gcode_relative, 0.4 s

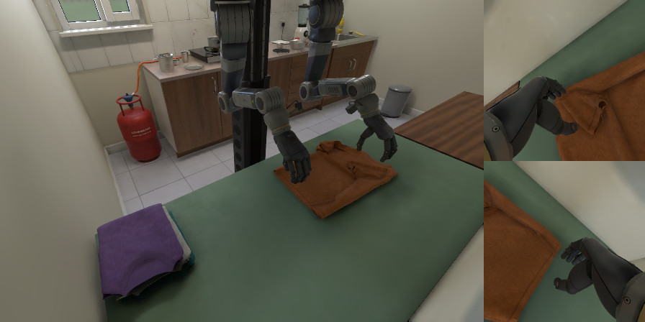R 385 -195 895, 3 0 -100, 100 0 3, 45, tips 15 17 124, 21 77 125, 4 77 125, -13 77 122, -28 80 109. L 458 123 879, -1 -1 -100, -99 -13 2, 70, tips 15 -5 125, 21 -90 126, 4 -91 125, -12 -91 122, -28 -93 108. Base. Camera 733 -627 1354, -66 44 -61, 57 82 -2

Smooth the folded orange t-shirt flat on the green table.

T1 G91 G1 X-15.9 Y9.0 Z-3.1 A-0.1 B0.0 C-0.6 S44.8
T2 G91 G1 X-6.1 Y13.0 Z5.7 A0.0 B-0.7 C-0.2 S61.1
T2 M100 (thumb) 0.1 -1.3 -0.2
T2 M100 (index) -0.1 4.3 -0.1
T2 M100 (middle) 0.0 5.1 0.1
T2 M100 (ring) 0.0 5.0 0.0
T2 M100 (little) -0.7 2.6 0.0
